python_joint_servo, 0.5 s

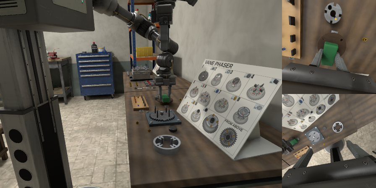R joints 124 -11 -133 103 -36 23 -158, 456 9 339, 0 0 -100, 0 -100 0, 110. L joints 57 48 -92 91 -63 -22 55, 435 361 49, 0 1 -100, 96 29 0, 39. Torso joints 888. Base. Camera 493 -628 352, -19 94 -27, 98 19 -3
right.servo_j([2.162, -0.192, -2.315, 1.800, -0.625, 0.398, -2.752])
right.gripper.move(0.110)
left.servo_j([0.993, 0.833, -1.613, 1.592, -1.095, -0.388, 0.966])
left.gripper.move(0.039)
torso.move(0.888)
base.move(0.000, 0.000, 0.000)

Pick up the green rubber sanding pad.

right.servo_j([2.161, -0.191, -2.315, 1.799, -0.625, 0.399, -2.754])
left.servo_j([0.994, 0.829, -1.606, 1.585, -1.088, -0.385, 0.968])
left.gripper.move(0.048)
base.move(0.000, 0.000, -0.001)
